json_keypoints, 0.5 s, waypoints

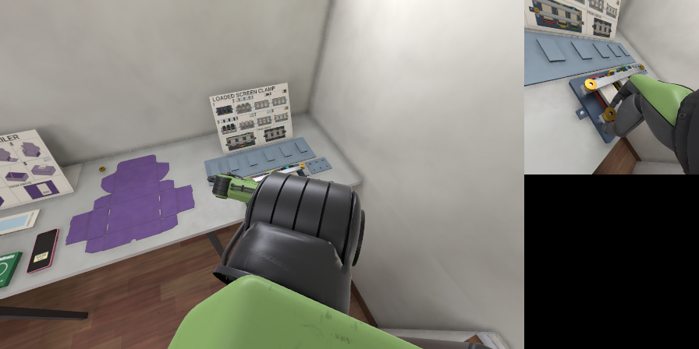R 306 -462 67, -1 1 -100, -35 -94 -1, 21, tips 15 22 124, 15 72 125, 7 44 73, -10 40 65. Base. Head -68 53. Camera 78 -70 803, 23 -56 -79, -93 -37 0
{"arm": {"points": [307.2, -463.2, 186.9, 313.3, -442.8, 67.1, 299.1, -481.1, 66.8], "thumb": [14.7, 21.9, 123.9], "index": [15.4, 71.8, 125.3], "middle": [6.7, 43.7, 73.2], "ring": [-10.1, 40.1, 65.3]}, "base": [0.0, 0.0, 0.000], "head": [-1.191, 0.918]}

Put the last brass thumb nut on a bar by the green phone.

{"arm": {"points": [307.5, -463.3, 211.0, 313.7, -442.9, 91.1, 299.3, -481.6, 90.9], "thumb": [14.9, 22.1, 123.9], "index": [15.3, 71.6, 125.3], "middle": [6.7, 43.8, 73.1], "ring": [-10.1, 40.7, 65.0]}, "base": [0.1, 0.0, 0.000], "head": [-1.188, 0.918]}
